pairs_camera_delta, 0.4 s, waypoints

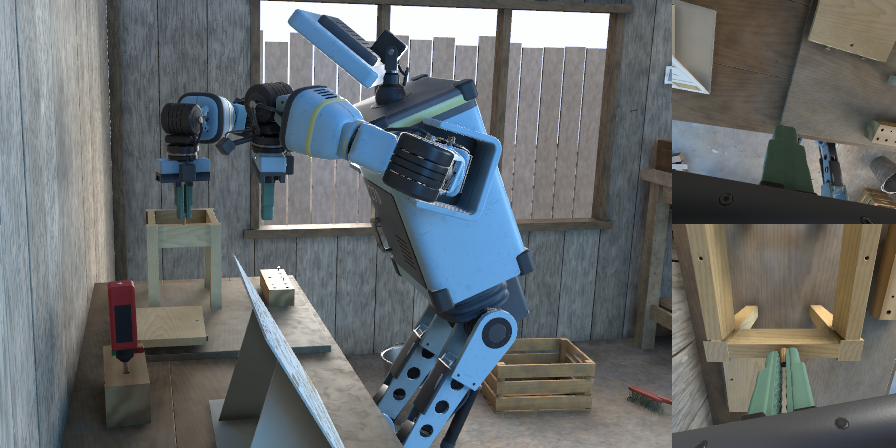R -339 -25 1831, -2 98 21, 90 -8 44, 6. L -129 -21 1535, -5 95 32, -22 -32 92, 0. Base. Camera 1405, 2 -98 -21

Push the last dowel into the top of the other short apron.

R: position x=-1 y=+18 z=+4 grip=-6 | L: position x=+0 y=+0 z=+0 grip=+1 | base forward=+0 left=+0 turn_left=+0.0
